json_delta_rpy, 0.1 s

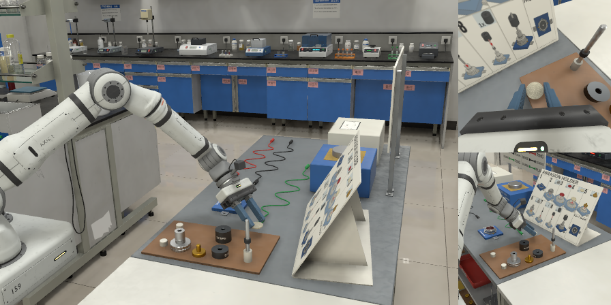R 617 408 56, 67 -27 -69, -38 -93 0, 37. Base. Camera 1007 -760 677, -35 88 -32, 93 36 -4

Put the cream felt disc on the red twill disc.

{"arm": {"position": {"x": -13.8, "y": 11.6, "z": 3.2}, "rotation": {"roll": 0.0, "pitch": 0.0, "yaw": 6.2}, "grip": 0.32}}
